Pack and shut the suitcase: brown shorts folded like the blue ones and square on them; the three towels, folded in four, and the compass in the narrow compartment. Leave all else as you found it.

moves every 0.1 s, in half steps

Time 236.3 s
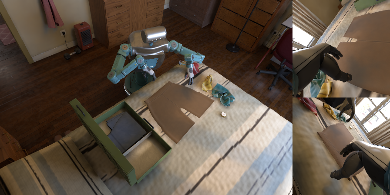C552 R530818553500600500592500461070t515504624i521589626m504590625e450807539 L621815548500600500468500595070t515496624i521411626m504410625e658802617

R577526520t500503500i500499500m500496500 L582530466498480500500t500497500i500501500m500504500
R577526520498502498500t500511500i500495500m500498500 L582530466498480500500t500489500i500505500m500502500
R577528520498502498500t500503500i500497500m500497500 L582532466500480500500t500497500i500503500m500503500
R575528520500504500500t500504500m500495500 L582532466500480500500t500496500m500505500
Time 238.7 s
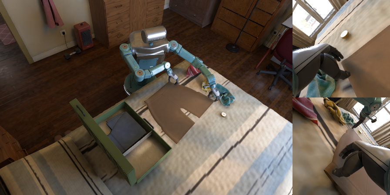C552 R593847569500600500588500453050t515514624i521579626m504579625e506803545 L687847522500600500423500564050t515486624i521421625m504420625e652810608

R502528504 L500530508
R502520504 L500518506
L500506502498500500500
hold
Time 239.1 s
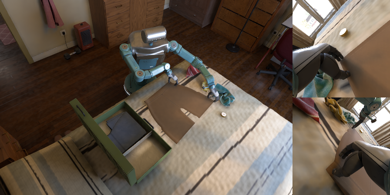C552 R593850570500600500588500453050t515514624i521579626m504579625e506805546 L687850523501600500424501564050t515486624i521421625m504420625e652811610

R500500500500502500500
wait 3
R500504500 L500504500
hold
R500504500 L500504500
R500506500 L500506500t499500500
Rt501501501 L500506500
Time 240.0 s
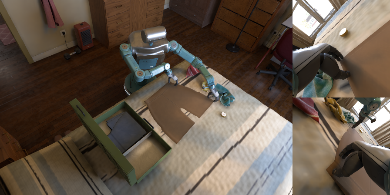C552 R593850570500600500588500453050t514514625i521579626m504579625e507805546 L687850523501600499423501564050t515486624i521421625m504420625e652812610

R500506500 L500508500
Rm500500501
Rt502500500
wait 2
Lt500500501i500500501
hold
Rt502500500
L500508500
hold
Rt503500500 Li500500499
Rm500501500 Lt500500499
Ri501500499
L500506500
L500506500
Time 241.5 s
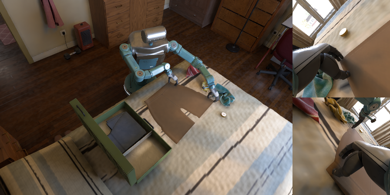C552 R593850570500600500588500453050t515514624i522579625m504579625e507805546 L687850523501600500423501564050t515486624i521421625m504421625e652812610

Rt502503500i500498500m500497500 Lt500497500i500503500m500502500
Rt501505500i499496501m500495500 Lt500495500i500505500m500505500
Rt500505500
Ri500496500m500495500 L500508500t500495500i500504500m500505500
Rt501505500i500495500m500495500 Li500504500m500504500
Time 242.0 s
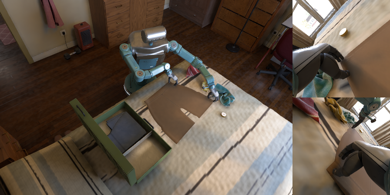C552 R593850570500600500588500453046t514515624i521576626m504576625e507805546 L687850523501600499423501564044t515484624i521425625m504424625e652812610

Rt501505500i500495500m500495500 Li500504500m500504500
Rt501505500i500495500m500495500 Lt500495500i500504500m500504500
Rt501506500i500495500m500495500 Li500504500m500504500
Ri500494500m500494500 Li500504500m500504500
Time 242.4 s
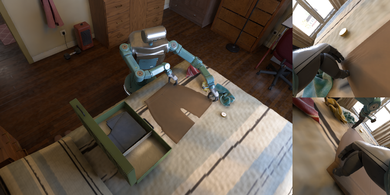C552 R593850570500600500588500453040t514516625i521571625m504571626e507805546 L687850523501600500423501564040t515483624i521429625m504428625e652812610

Rt501506500i500495500 Lt500499500i500504500m500504500
Rt501507500i500494500m500494500 Li500505500m500504500
Rt501507500i500494500m500494500 Li500505500m500504500
Rt501502500i500494500m500494500 Li500505500m500504500
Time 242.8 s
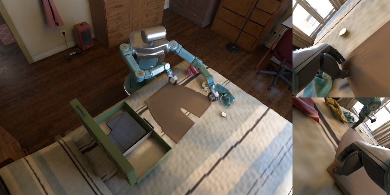C552 R593850570500600500588500453031t514519625i521563626m504566626e507805546 L687850523500600500423501564035t515484625i521434625m504433625e652812610

Ri500494499m500493499 Li500505500m500504500
Rt501501499i500494500m500493499 Li500506500m500504501
Ri500495500m500493499 Li500506500m500504501
Ri500495500m500494500 Li500507500m500505500
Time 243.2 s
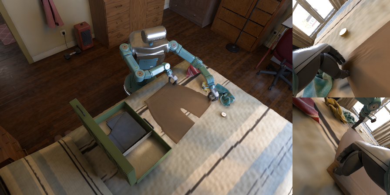C552 R593850570500600500588500453025t514519625i521558626m504559625e507805546 L687850523501600499423501564031t515484625i521438626m504437625e652812610

Ri500493499m500495500 Li500507500m500506500
R500506500i500493499m500495500 Li500508499m500506500
Ri500493499m500494499 Li500504499m500505500
Ri500494499m500494499 L498508502m500506500
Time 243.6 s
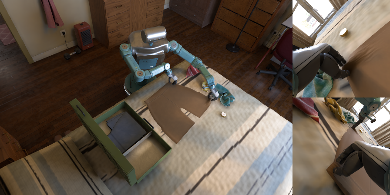C552 R593850570500600500588500453019t514518624i521551626m504554626e507805546 L687850522501600499423501564023t515483625i521445626m504445626e652812610

Rt501509499m500497498 Li500500499m500505500
Rt502521497i498491496m500494497 Lm500506500
Rt503531492i498485493m501490495 L500508500m500506500
R500506498t503530491i498485492m501490496 Lt501489499i500504499m500502499
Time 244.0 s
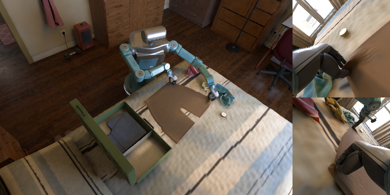C552 R593850570500600500588500453000t515530623i520544623m504547623e507805546 L687850523501600499423501564020t515483625i521445625m504451626e652812610

Rt503524491i499486492m501492497 Lt502478496i499512496m500504497
R500506498t503522492i499485492m500493497 Lt503468491i498518492m500507495
Ri498488493 L500508500t503470491i498517493m501508496
R500506500t505519493m499493497 Lt502474491m501507497
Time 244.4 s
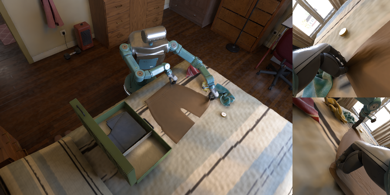C552 R593850570500600500588500453000t513537622i520542622m507544623e507805546 L687850523500600500423501564001t516471623i524454623m504456622e652812610

R500508500t505520492 Lt502474491i496513495m501506498
Rt505521492 Li497514493m499507497
Lt502473490i497516492
Lt503472490i498516492
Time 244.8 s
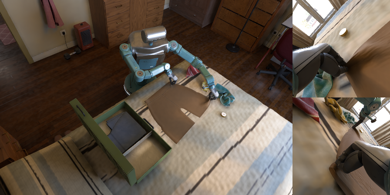C552 R593850570500600500588500453000t512538622i521542622m503543623e507805546 L687850523501600499423501564000t515471624i520455624m507457623e652812610

hold
R498508498500500500500t506521492 Lt503471489i497516491
L500510500t503470489
hold
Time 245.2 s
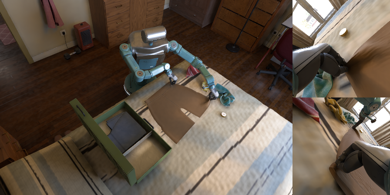C552 R593850570501600500588499453000t512538622i521542622m503543624e507805546 L687850523501600499423501564000t516471624i521455624m507457624e652812610

R500506498t506521491 L500508500
hold
R500508498
hold
hold
hold
hold
R500506498
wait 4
R498508498
hold
hold
R498502496 L500500498
R498496494 L498492496
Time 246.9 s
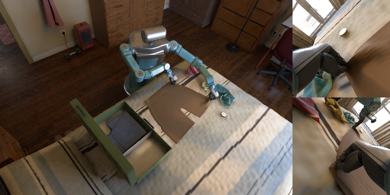C552 R593850570501600500588500453000t512538622i521542623m503543624e506805546 L687850523500600500423501564000t516471624i521455624m507456624e652812609

R496488494 L496480494
R496480494 L494468494500500500500
R496476494 L494464494
R496476494 L494466492
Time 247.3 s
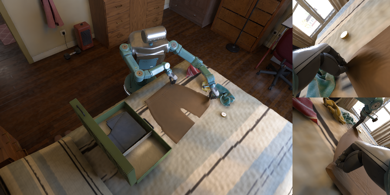C552 R593847569500600500588500453000t512539622i521542623m503544624e506804545 L686845521500600500423500564000t516471624i521455624m507456624e652810608

R496476496500500502500 L494466492
R496480496 L496472494
Ri498490494m502498496 L498486498
hold
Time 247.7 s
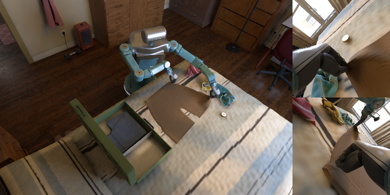C552 R592843568500600500588500453000t513539622i521543623m504544624e506802544 L685839520500600500423500564000t516471624i521455624m507456624e652808606

hold
R500500500t504514495i499491496m500497498 L500500500
Rt503506498i500496498m499499500
Rt502497500i501501500m499502501
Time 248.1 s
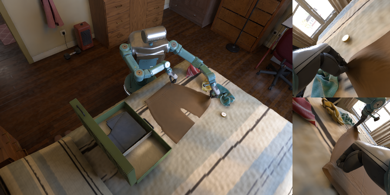C552 R592843568500600500588500453000t512539622i518546624m505547624e506802544 L685839520500600500423500564000t516471624i521455624m507456624e652808606

Rt502495501i503503501m499505502
R500500502500502498500t501483502i502517503m499519503
R498500502498504498500t501473502i502532503m499529502
R498502502498504498500t501472501i500535501m500529501
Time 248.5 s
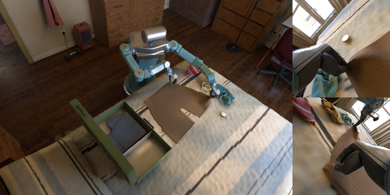C552 R592843568501600500588499452024t514524624i522562627m503565627e505802544 L685839520500600500423500564000t516471624i521455624m507456624e652808606

R498502502498504498500t501482500i499524499m500517499
R498502504500506498500i499512499m500512499
R498500504i500505499m500507499
R500500504498504498500i500502499
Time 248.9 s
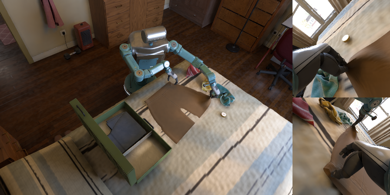C552 R591843568502600499586498449064t515507624i522586626m503585626e506802544 L685839520500600500423500564000t516471624i521455624m507456624e652808606

R498500502498504498500t500500501i499500499m501501499
R498500502498504500500
R498500502498504500500t500501500
R500500504498504498500
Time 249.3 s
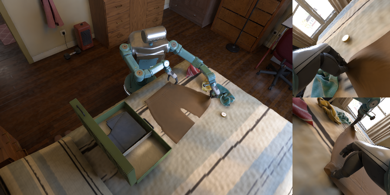C552 R591843569503600498584497447065t515506625i521586625m504586625e506803545 L685839520500600500423500564000t516471624i521455624m507456624e652808606

R498502502500504498500
R498502502500504498500
R498500502498504498500
R498500504498504498500
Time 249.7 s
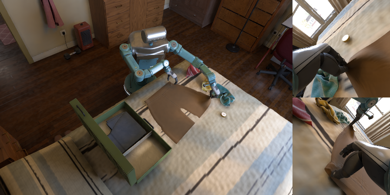C552 R591843569504600496583494444064t515507624i521586625m504586625e506803545 L685839520500600500423500564000t516471624i521455624m507456624e652808606

R498500504500506498500
hold
R500500502498504498500
R498502502498504498500
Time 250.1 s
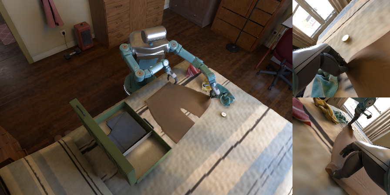C552 R590843570505600496581493441064t515507624i521586625m504586625e507804545 L685839520500600500423500564000t516471624i521455624m507456624e652808606

R498502504498504498500
R498500502500504498500
R500500502500504498500
hold
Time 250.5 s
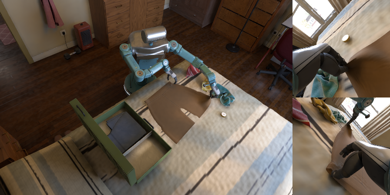C552 R590843570507600495579491439064t515507624i521586625m504586625e507804546 L685839520500600500423500564000t516471624i521455624m507456624e652808606

hold
hold
R500508500
R498516500
R498522500498500502500
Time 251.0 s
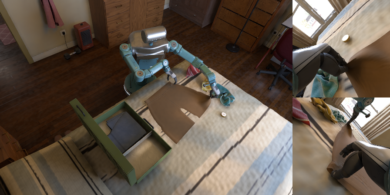C552 R590845570507600495578491439064t515507624i521586625m504586625e507805546 L685839520500600500423500564000t516471624i521455624m507456624e652808606

R500520500
R500520500
R500520500
R500512500e496516504
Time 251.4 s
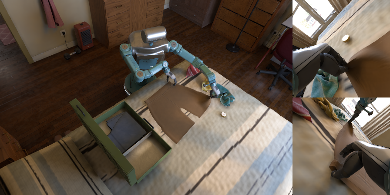C552 R590849570506600494578491439064t515507624i521586625m504586625e506807547 L685839520500600500423500564000t516471624i521455624m507456624e652808606

R500504500
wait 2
R500502500
R500504500
R500506500
R500508500
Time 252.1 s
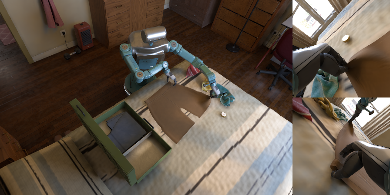C552 R590850570506600494578491439064t515507624i521586625m504586625e506809547 L685839520500600500423500564000t516471624i521455624m507456624e652808606

hold
hold
Rt501500501
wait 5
Rt501504500i500495500m500495500
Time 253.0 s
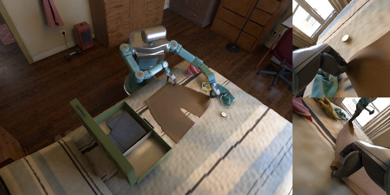C552 R590850571506600495579492439064t515507625i521586625m504586625e506809547 L685839520500600500423500564000t516471624i521455624m507456624e652808606

hold
R500506498i500495500m500495500
R500506498i500495500m500495500
Rt501504500i500495500m500495500
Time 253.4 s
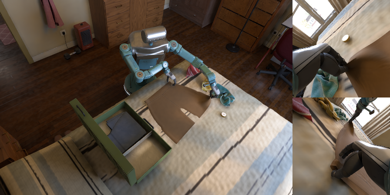C552 R590850571506600495579492439058t515508625i521580625m504580625e506809547 L685839520500600500423500564000t516471624i521455624m507456624e652808606

Ri500495500m500495500
Rt500505500i500495500m500495500
Ri500495500m500495500
Ri500495500m500495500
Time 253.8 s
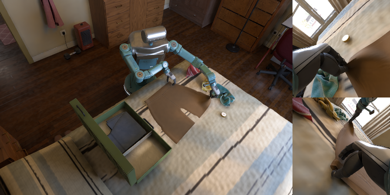C552 R590850571506600495579492439050t515509624i521573625m505573625e506809547 L685839520500600500423500564000t516471624i521455624m507456624e652808606

Rt501505500i500495500m500495500
Rt501501500i500496500m500495500
Ri500496500m500495500
Ri500496500m500495500
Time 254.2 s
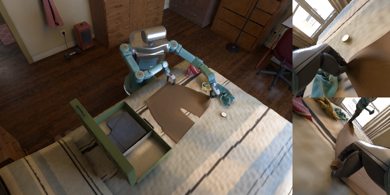C552 R590850571506600495579492439044t515508624i521568625m505567625e506809547 L685839520500600500423500564000t516471624i521455624m507456624e652808606

Ri500496500m500495500
Ri500495500m500495500
Ri500495500m500495500
Rt500501500i500495500m500495500
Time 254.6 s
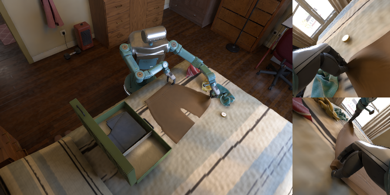C552 R590850570506600495579492439038t515508624i521562625m505561625e506809547 L685839520500600500423500564000t516471624i521455624m507456624e652808606

Ri500495500m499495500
Ri500495500m499495500
Ri500495500m500495500
Ri500495500m500494500
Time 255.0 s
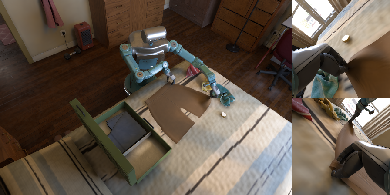C552 R590850570506600495579492439034t515508624i521557626m504557626e506809547 L685839520500600500423500564000t516471624i521455624m507456624e652808606

R500508500i500494500m500494499
Ri500494500m500493499
Ri500494499m500493499
Ri500494498m500493499
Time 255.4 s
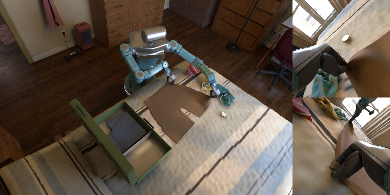C552 R590850570506600494578492439028t515507624i521550625m503551626e506809547 L685839520500600500423500564000t516471624i521455624m507456624e652808606

Rt501518499i500492497m501495497
Rt502529496i499487494m501492495
Rt503537493i498483492m501489494
Rt502531492i497485492m501489495
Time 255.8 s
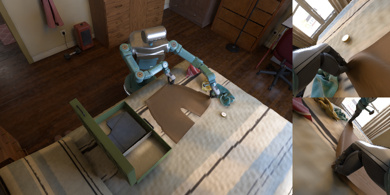C552 R590850570506600494579491439002t516526623i520540622m503545623e506809547 L684839520500600500423500564000t516471624i521455624m507456624e652808606

Ri498489494m502491496
R500508500t502525492
Rt502526492
Rt502526491
Rt502526491
Rt502526491
hold
hold
Rt502527491
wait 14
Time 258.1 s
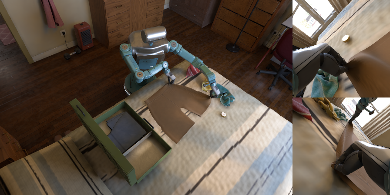C552 R590850570507600494579491439000t516528624i520541622m503544624e506809547 L684839520500600500423500564000t516471624i521455624m507456624e652808606

R496496498502498500500 L500490496
R492482496 L500476494502500498500
R488464493504498500500 L500462490
R486450495506496500500 L500454490502500498500
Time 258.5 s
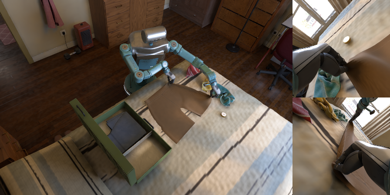C552 R589846570507600496579492440000t516529624i520542622m503544624e505808546 L684834519501600501423500564000t516471624i521455624m507456624e652806604

R486446495506496500500e489460479 L499452488504500498500
R486450493506496500500e489444477 L497450486
R486458491e487442479 L491450484502500498500
R487466489e485446483 L485450481502500496500
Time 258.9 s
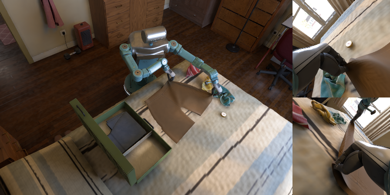C552 R586836568507600500581494442000t516529624i520542623m503544624e502798541 L683824516502600503423499564000t516471624i521455624m507456624e650801598

R489472487502500500500e485448485 L483450479
R489472489e483448485 L483450477
R487472489504500498500e481448487 L481450479502500498500
R487472487e479452489 L481450479
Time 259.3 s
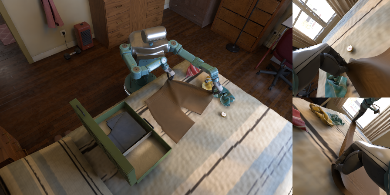C552 R584830566507600501581494442000t516529624i520542623m503544624e498787538 L680815512503600504423500564000t516471624i521455624m507456624e647796591

R485474485e478466491 L477452475
R485476485502500500500e476480491 L475456471502502498500
R483478483 L474460469502502496500
R483478483502500498500 L474458469
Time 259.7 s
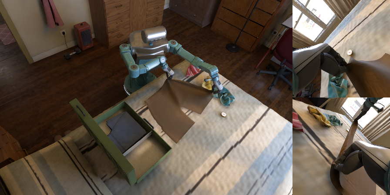C552 R581825563508600502581495442000t516529624i520542623m503544624e494782537 L675806507504600506424499565000t516471624i521455624m507456624e642789584

R483476483 L473458471500500498500
R483476481502502500500 L474460469502500498500
R481480479502502500500 L472464467502500498500
R479482479504500498500 L470466464
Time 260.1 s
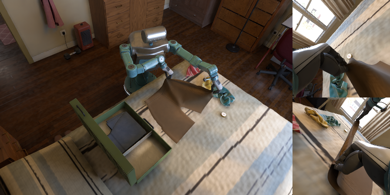C552 R578819559509600503581495441000t516529624i520542623m503544624e488780535 L669797501505600507424499565000t516471624i521455624m507456624e635780576

R479484479 L468468462500500496500
R481484481 L468470464
R483486483502500500500 L473474471502500498500
R487490487 L481480479
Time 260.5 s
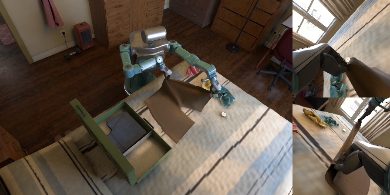C552 R573815554510599505581495442000t516529624i520542623m503544624e482779534 L662790493506599508424499564000t516471624i521455624m507456624e623770570

R492496494 L489488487
R498500498
hold
hold
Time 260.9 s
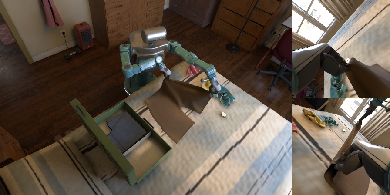C552 R572815553510599506581495442000t516529624i520542623m503544624e481779534 L660789491506599509424499564000t516471624i521455624m507456624e618766569

hold
hold
hold
hold
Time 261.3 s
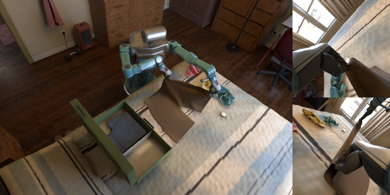C552 R572815553510599506581495442000t516529624i520542623m503544624e481779534 L660789491507599509424500564000t516471624i521455624m507456624e618766569

hold
hold
hold
hold
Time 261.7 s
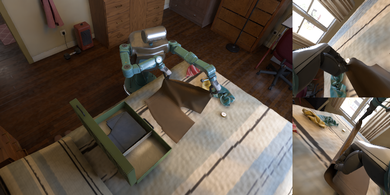C552 R572815553510599506581495442000t516529624i520542623m503544624e481779534 L660789491507599509424500565000t516471624i521455624m507456624e618766569

hold
hold
hold
hold
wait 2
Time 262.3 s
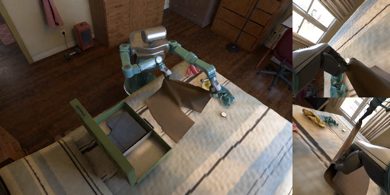C552 R572815553510599506581495442000t516529624i520542623m503544624e481779534 L660789491507599509424500564000t516471624i521455624m507456624e618766569

hold
hold
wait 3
B502497499
B508488498
